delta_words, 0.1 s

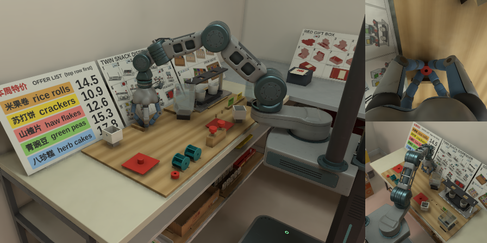R -141 576 1121, 0 100 0, 15 0 -99, 20, tips 0 -19 155, 20 0 155, 0 20 155, -19 0 155. Base. Camera 607, 1 45 89, 100 -2 0

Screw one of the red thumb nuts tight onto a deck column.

R right 1 up 13 close 15t500518490i471500480m500470480r530500480 B500500500
